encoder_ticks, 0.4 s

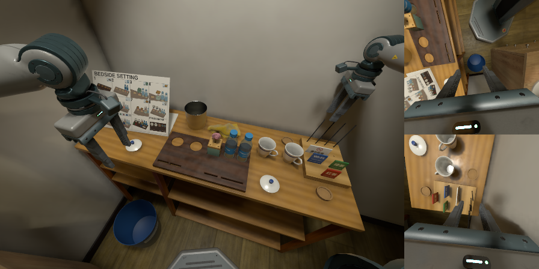R joints 101 66 -103 77 -85 88 -59, 611 -590 209, 0 1 -100, 93 -36 0, 48. L joints 96 50 -79 136 104 -98 156, 420 216 278, 0 0 -100, -93 36 0, 68. Torso joints 731. Base. Camera 134 -7 654, 67 -5 -74, -7 -100 0
3200,2800,873,2925,1084,3049,1380,48,3140,2618,1148,3592,3230,934,3821,68,731,0,0,2048

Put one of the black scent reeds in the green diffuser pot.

3190,2787,852,2910,1107,3019,1374,23,3141,2618,1149,3592,3230,934,3820,68,730,0,0,2048
